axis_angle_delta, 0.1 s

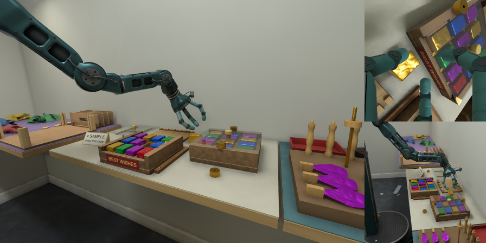R 576 -390 95, 4 -66 -75, -85 -42 33, 55, tips 0 -36 153, 30 18 153, -31 18 153. Base. Camera -111 -645 261, 88 42 -21, 42 -91 -4

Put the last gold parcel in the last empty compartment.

position: 0.0 -0.1 -0.5; rotation: 0.03 -0.03 -1.00 0.2; gripper: 5.5; thumb: 0.0 0.0 0.0; index: 0.0 0.0 0.0; middle: 0.0 0.0 0.0
